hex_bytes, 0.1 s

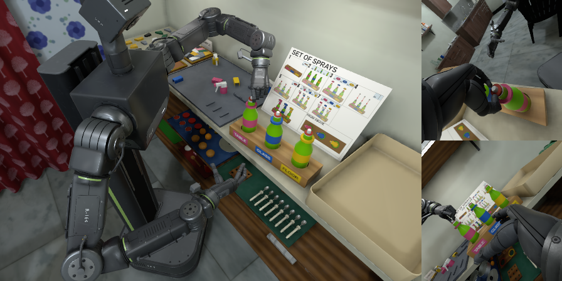R 31 638 511, 6 0 100, 100 0 -6, 81, tips 13 -10 103, 18 89 104, 3 90 105, -11 90 102, -24 88 86. L 140 554 759, 0 100 0, 14 0 99, 10, tips 14 -23 91, 15 -53 92, 6 -37 56, -8 -35 51, -18 -34 46. Base. Camera 1569, -3 71 70, 100 4 0

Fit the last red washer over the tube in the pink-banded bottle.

800800800800800800000800800800800800800800800800800800800800800800800800800800800800FFF800800800800800800800800800800800800800800800800800800
